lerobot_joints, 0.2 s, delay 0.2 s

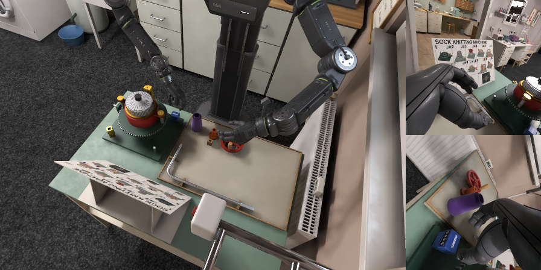R joints 68 50 -121 109 9 -15 25, 407 -128 118, 35 -1 -94, 11 99 3, 44, tips 12 10 105, 20 67 105, 5 68 105, -9 34 55, -18 33 50. L joints 50 50 -64 80 126 -43 -7, 551 148 284, -29 -77 -57, -94 35 1, 46, tips 13 -10 105, 20 -69 105, 5 -68 106, -8 -34 55, -18 -33 50. Torso joints 841. Base. Camera 1046 237 981, -52 -18 -83, -38 92 4
{"right_j1.pos": 67.9, "right_j2.pos": 50.5, "right_j3.pos": -120.8, "right_j4.pos": 108.8, "right_j5.pos": 9.5, "right_j6.pos": -14.6, "right_j7.pos": 25.0, "right_grip.pos": 55, "right_thumb_x.pos": 12.4, "right_thumb_y.pos": 10.5, "right_thumb_z.pos": 104.6, "right_index_x.pos": 19.9, "right_index_y.pos": 67.1, "right_index_z.pos": 105.3, "right_middle_x.pos": 5.1, "right_middle_y.pos": 67.7, "right_middle_z.pos": 105.1, "right_ring_x.pos": -8.7, "right_ring_y.pos": 34.1, "right_ring_z.pos": 55.3, "right_little_x.pos": -18.2, "right_little_y.pos": 33.0, "right_little_z.pos": 50.0, "left_j1.pos": 49.6, "left_j2.pos": 49.7, "left_j3.pos": -63.5, "left_j4.pos": 80.2, "left_j5.pos": 126.3, "left_j6.pos": -42.6, "left_j7.pos": -6.5, "left_grip.pos": 57, "left_thumb_x.pos": 12.8, "left_thumb_y.pos": -10.1, "left_thumb_z.pos": 104.9, "left_index_x.pos": 19.6, "left_index_y.pos": -68.6, "left_index_z.pos": 105.4, "left_middle_x.pos": 5.1, "left_middle_y.pos": -68.3, "left_middle_z.pos": 105.6, "left_ring_x.pos": -8.4, "left_ring_y.pos": -34.3, "left_ring_z.pos": 55.2, "left_little_x.pos": -18.0, "left_little_y.pos": -33.1, "left_little_z.pos": 50.1, "t1.pos": 841.0, "forward.pos": 0.0, "left.pos": 0.0, "turn_left.pos": 0.0}

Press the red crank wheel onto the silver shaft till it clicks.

{"right_j1.pos": 70.0, "right_j2.pos": 51.4, "right_j3.pos": -120.5, "right_j4.pos": 109.1, "right_j5.pos": 13.4, "right_j6.pos": -13.8, "right_j7.pos": 27.5, "right_grip.pos": 55, "right_thumb_x.pos": 12.3, "right_thumb_y.pos": 10.6, "right_thumb_z.pos": 104.6, "right_index_x.pos": 19.9, "right_index_y.pos": 67.3, "right_index_z.pos": 105.3, "right_middle_x.pos": 5.1, "right_middle_y.pos": 67.5, "right_middle_z.pos": 105.1, "right_ring_x.pos": -8.7, "right_ring_y.pos": 34.0, "right_ring_z.pos": 55.3, "right_little_x.pos": -17.9, "right_little_y.pos": 32.7, "right_little_z.pos": 49.6, "left_j1.pos": 49.6, "left_j2.pos": 49.7, "left_j3.pos": -63.6, "left_j4.pos": 80.3, "left_j5.pos": 126.3, "left_j6.pos": -42.6, "left_j7.pos": -6.5, "left_grip.pos": 57, "left_thumb_x.pos": 12.7, "left_thumb_y.pos": -10.2, "left_thumb_z.pos": 104.9, "left_index_x.pos": 19.6, "left_index_y.pos": -69.0, "left_index_z.pos": 105.4, "left_middle_x.pos": 5.1, "left_middle_y.pos": -68.3, "left_middle_z.pos": 105.6, "left_ring_x.pos": -8.4, "left_ring_y.pos": -34.3, "left_ring_z.pos": 55.2, "left_little_x.pos": -17.8, "left_little_y.pos": -33.2, "left_little_z.pos": 50.1, "t1.pos": 841.0, "forward.pos": 0.0, "left.pos": 0.0, "turn_left.pos": 0.0}
